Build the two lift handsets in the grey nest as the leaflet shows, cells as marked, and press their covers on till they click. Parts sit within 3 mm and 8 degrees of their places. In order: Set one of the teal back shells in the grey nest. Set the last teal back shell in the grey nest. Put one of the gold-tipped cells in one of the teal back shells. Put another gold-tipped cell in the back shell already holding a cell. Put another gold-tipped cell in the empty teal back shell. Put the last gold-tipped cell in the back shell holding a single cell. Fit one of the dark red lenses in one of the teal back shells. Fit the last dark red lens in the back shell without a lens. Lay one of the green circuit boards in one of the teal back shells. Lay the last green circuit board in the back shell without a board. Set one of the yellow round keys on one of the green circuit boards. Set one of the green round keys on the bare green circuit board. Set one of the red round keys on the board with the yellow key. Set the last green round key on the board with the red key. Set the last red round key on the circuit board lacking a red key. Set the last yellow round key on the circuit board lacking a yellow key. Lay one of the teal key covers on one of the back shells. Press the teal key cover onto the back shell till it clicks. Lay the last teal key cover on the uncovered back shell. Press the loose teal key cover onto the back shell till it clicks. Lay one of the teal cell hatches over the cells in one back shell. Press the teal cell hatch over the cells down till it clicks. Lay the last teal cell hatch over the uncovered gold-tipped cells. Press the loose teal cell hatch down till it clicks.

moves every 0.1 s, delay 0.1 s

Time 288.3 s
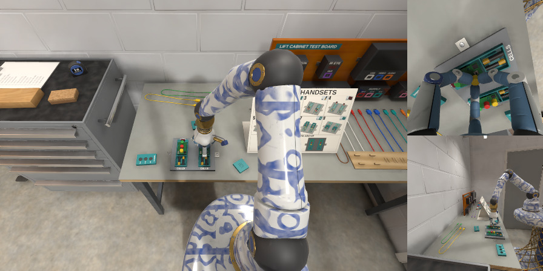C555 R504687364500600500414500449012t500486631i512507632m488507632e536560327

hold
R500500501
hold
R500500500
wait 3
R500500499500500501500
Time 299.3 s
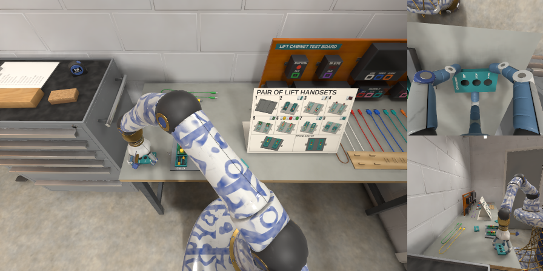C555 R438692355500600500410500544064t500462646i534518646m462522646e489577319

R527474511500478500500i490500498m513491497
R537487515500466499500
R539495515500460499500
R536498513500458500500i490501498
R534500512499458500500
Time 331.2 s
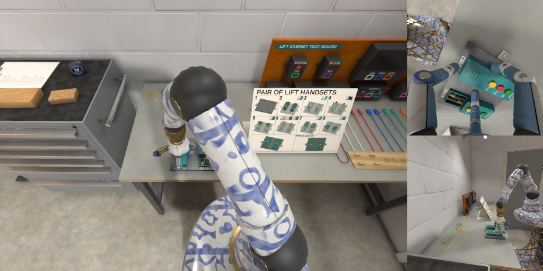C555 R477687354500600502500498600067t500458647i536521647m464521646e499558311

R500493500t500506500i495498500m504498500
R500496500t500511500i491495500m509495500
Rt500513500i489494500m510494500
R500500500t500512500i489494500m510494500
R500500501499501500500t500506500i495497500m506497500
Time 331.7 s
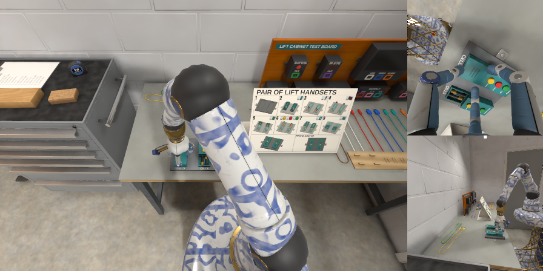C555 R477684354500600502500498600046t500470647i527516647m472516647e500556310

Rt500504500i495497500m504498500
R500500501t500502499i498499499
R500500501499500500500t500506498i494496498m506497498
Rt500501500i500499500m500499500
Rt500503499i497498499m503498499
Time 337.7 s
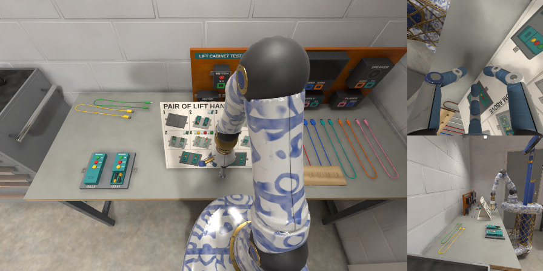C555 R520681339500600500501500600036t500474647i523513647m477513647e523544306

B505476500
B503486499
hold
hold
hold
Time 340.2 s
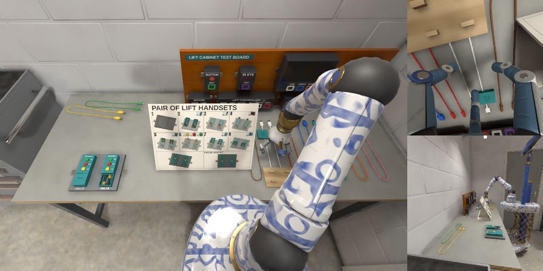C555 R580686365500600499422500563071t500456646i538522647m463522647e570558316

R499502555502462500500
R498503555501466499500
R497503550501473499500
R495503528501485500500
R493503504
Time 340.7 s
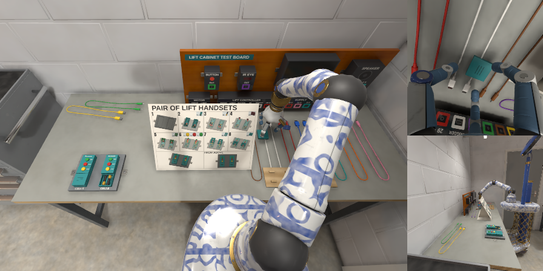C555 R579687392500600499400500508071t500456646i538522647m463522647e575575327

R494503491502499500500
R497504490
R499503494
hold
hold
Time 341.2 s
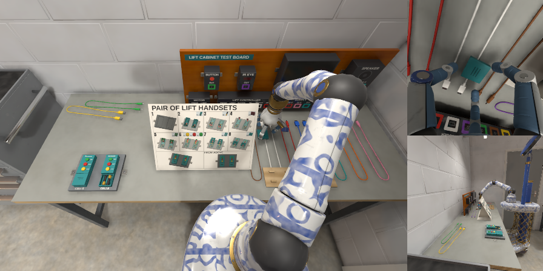C555 R577689390500600500400500506071t500456646i538522647m463522647e575574327

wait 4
R500502500
R500506500500499500500
R500510500500498500500
R500512500500498500500
R500510500500498500500
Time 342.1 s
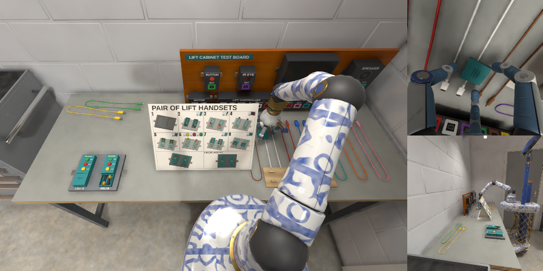C555 R577692390500600500400500504071t500456646i538522647m463522647e575576328

R500507500t500503501i497499500m503499500
Rt500508501i492496500m508496500
Rt500512500i489494500m511494500
Rt500503499i497498499m503498499
Rt500504498i494497498m506497498
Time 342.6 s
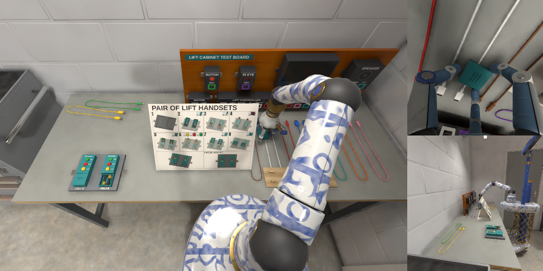C555 R577695390500600500400500502058t500464647i533519647m468519647e575578329

Rt500505498i489495496m511495496
R501499500t500507498i488494496m512494496
R500494500m511495497
R500486500
R500473500
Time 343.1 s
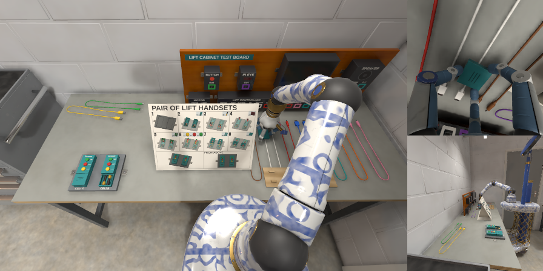C555 R577694390500600500400500502054t500467646i532517646m468516646e575577329

R500461500
R500452500i489496497
R501447500499500500500m511496497
R501445500499502500500
R500445500499505500500
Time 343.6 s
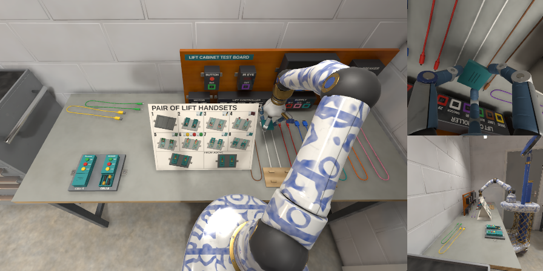C555 R577673390500600500400500503054t500467646i532517646m468516646e573566322

R500445500500509500500
R501446500500512500500
R501446500499515500500
R500446500499516500500
R498446500500517499500
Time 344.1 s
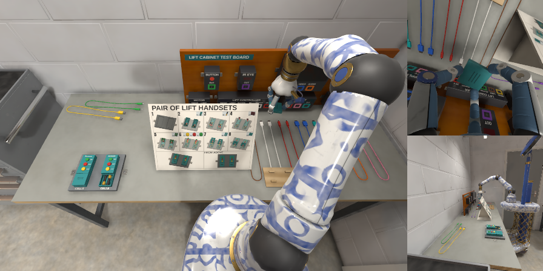C555 R577643390500600500402500521054t500467646i532517646m468516646e568554313

R495446499500519499500m512497497
R485450495499520500500
R474458491499520500500
R462472487500520500500
R453485484500521500500
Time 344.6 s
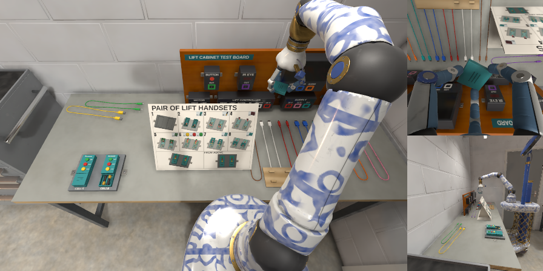C555 R571616388501600500415501553054t500467646i532517646m469517646e560546307

R449494482500522500500
R448499482500522500500
R447500482500521500500
R448501482500521500500
R448503482500521500500
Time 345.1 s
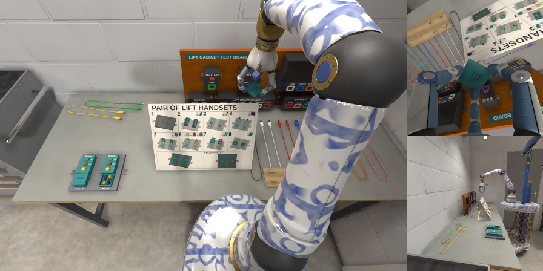C555 R545612379503600501442501582054t500467645i532517646m469517646e547538298

R448506482500520500500
R449511482500519500500
R451515482500518501500
R452519483500517501500
R453522483501516500500i488497497
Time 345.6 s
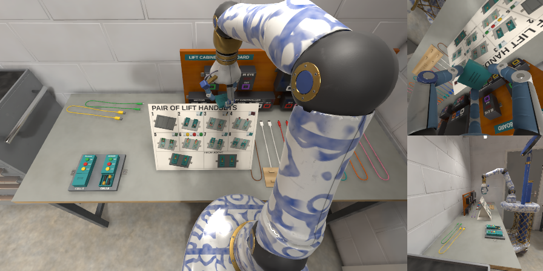C555 R520616371504600501472500596054t500467645i532517646m469517646e538536294

R454524484501514500500
R453525483500512501500
R454525484500508501500i488496497m512497497
R454525484500504501500
R454524484
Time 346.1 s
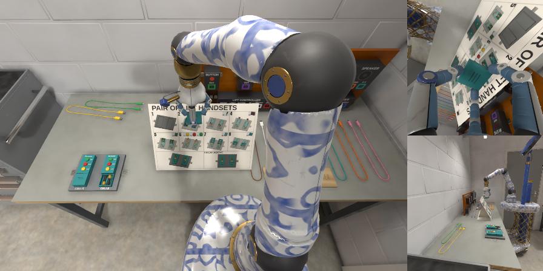C555 R492630361504600501498499600054t500467645i532517646m469517646e530538297

R455525484
R455525484
R454525483e478514515
R454525484
R454524484
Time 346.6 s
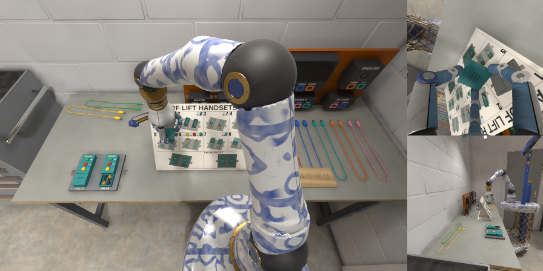C555 R467644353504600501500499600054t500467645i532517646m469517646e519544304

R454525483
R454525484
R455525484500501501500
R454525484
R454525484
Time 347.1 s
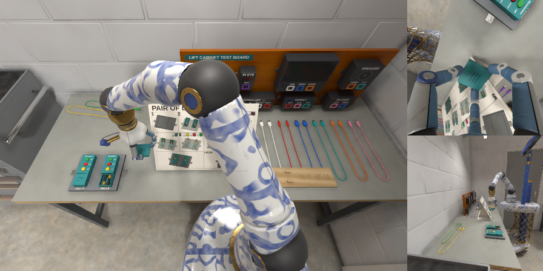C555 R442657345504600501500499600054t500467645i532517646m469517646e502555309

R455525484t500504499
R454525484
R454525485
R455525485i487496497
R457524486
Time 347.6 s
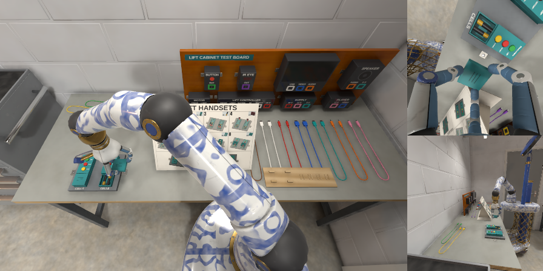C555 R418671337504600501500499600054t500467645i532517646m469517646e483572309

R462522488m512498497
R470519490
R482515494500500501500
R492511498m512497497
R497505500
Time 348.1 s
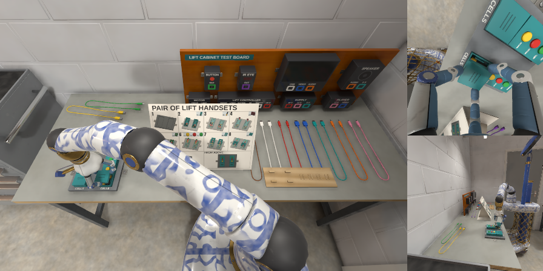C555 R400682330504600501500499600054t500467645i532517646m469518646e470592304

hold
Ri487497497
R501500501
hold
hold
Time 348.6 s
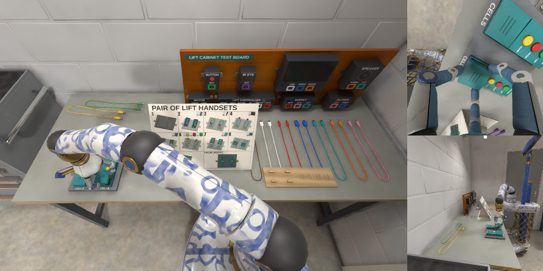C555 R399684330503600501500499600054t500467645i532518646m469518646e469593304

R500499500
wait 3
R501500500500500501500
R502501501500501503500
R503502501500501504500
R502503500
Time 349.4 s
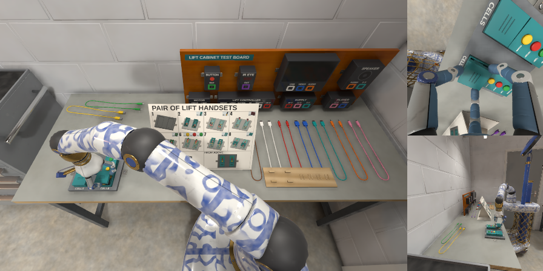C555 R400684331501600501501499600054t500467645i532518646m469518646e470591305

R500504500
R500505500
R500504500
R500503500
R500503500
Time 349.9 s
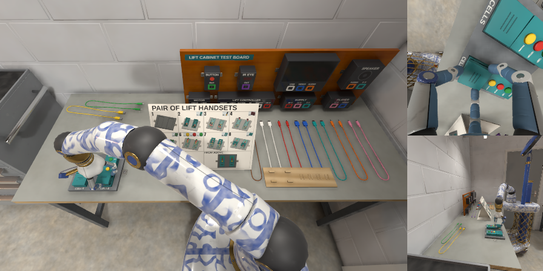C555 R400686331499600501501499600054t500467645i532518646m469518646e470591305

R500504501
R501504501
R501503500
R500503500
R500503500
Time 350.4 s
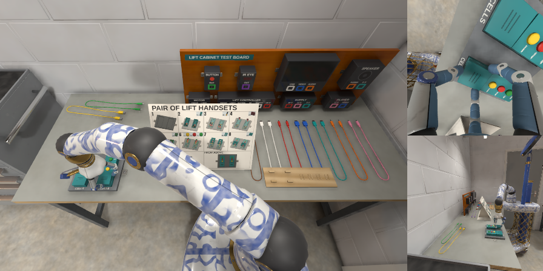C555 R400688331499600501501499600054t500467645i532518646m469518646e470592306

hold
R500499500i486496496
hold
hold
Ri487497497
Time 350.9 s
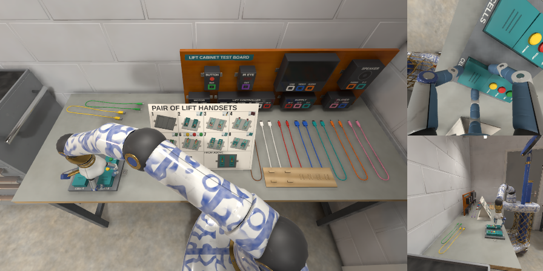C555 R400689331499600501501499600054t500467645i532518646m469518646e470593306

hold
hold
hold
hold
hold
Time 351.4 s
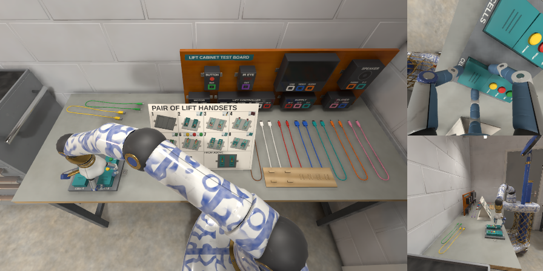C555 R400689331499600501501499600054t500467645i532518646m469518646e470593306

hold
hold
hold
hold
hold
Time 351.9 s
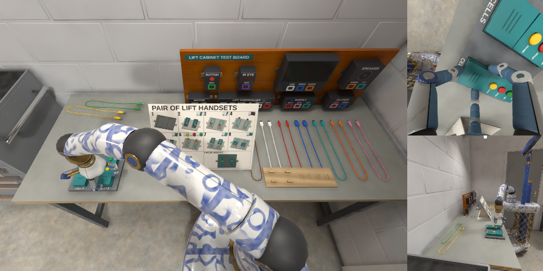C555 R400689331499600501501499600054t500467645i532518646m469518646e470593306

Rt500503499
hold
hold
Rm511497498
Rt500502500i494498499m506499499
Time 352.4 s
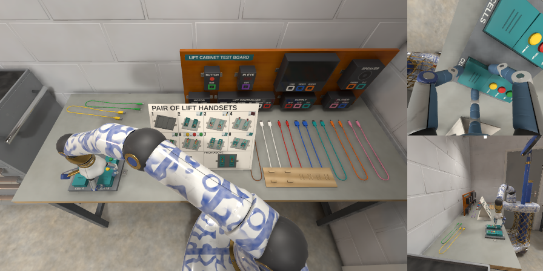C555 R400689331499600501501499600054t500467645i532518646m469518646e470593306

Rt500499500i501500500m501500500
Rm499500500
Rt500498500i501501500m499501500
Rt500498500i501501500m499501500
Rt500497500i503502500m498502500
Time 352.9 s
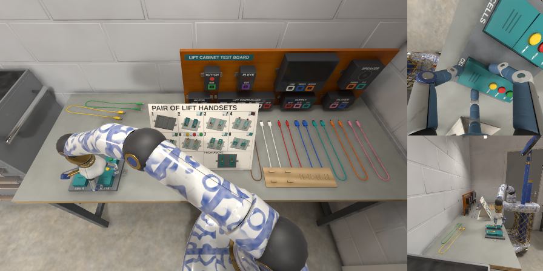C555 R400689331499600501501499600058t500465646i533518646m466518646e470593306

Rt500497500i503502500m497502500
Rt500496500i502502500m498501500
Rt500496501m499501500
hold
R500499500
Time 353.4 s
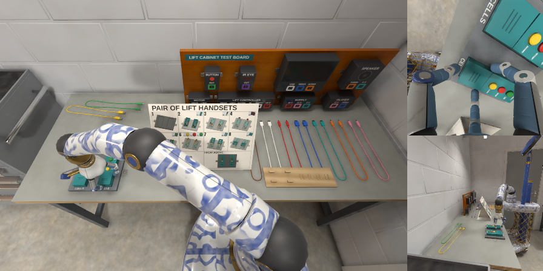C555 R400689331499600501501499600065t500460646i536520646m464520646e470593306

Rt500499500
R500498500
hold
R500497500
R500494500
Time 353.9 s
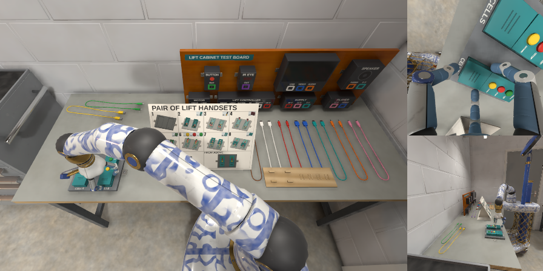C555 R400688331499600501501499600066t500458646i536521646m464520646e470592306

R500492500
R501491500
R501493500t500506500i495497500m505497500
Rt500511500i490494500m510494500
R500500501t500512500i490494500m510494500
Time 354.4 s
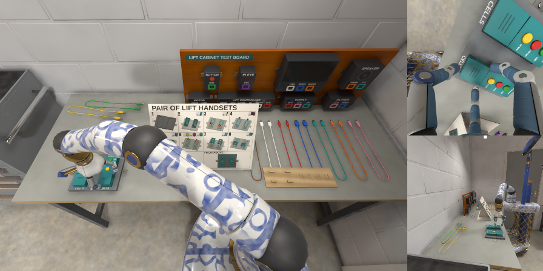C555 R400685331499600501501499600061t500462646i534519646m467519646e471590305

R500500501499500500500t500512500i490494500m510494500
R500500501t500502499i497499499m503499499
R500499501t500505499i492496498m507496498
R500499501t500503500i497498500m503498500
R500499501500500499500t500502500i498499500m502499500
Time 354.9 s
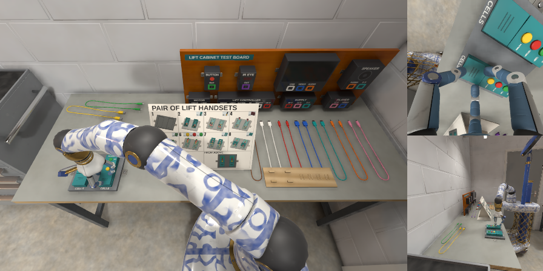C555 R400685332499600500501500600035t500474646i522513645m478513645e471591306

R500500501t500505498i495497498m506497498
Rt500500501i500500501m500500501
Rt500503500i497498499m503498499
R500501500t500498502i502501502m498501502
Rm498501501
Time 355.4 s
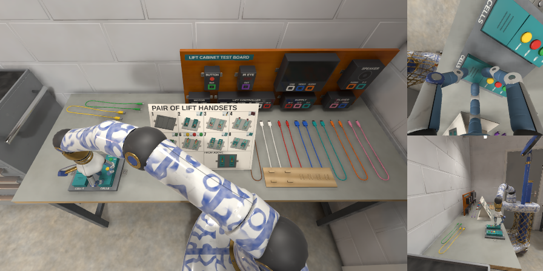C555 R400685332500600500501500600027t500478646i519511645m481511645e470592306

R500501500
R500502500
R500504500
R500505500
R500505500
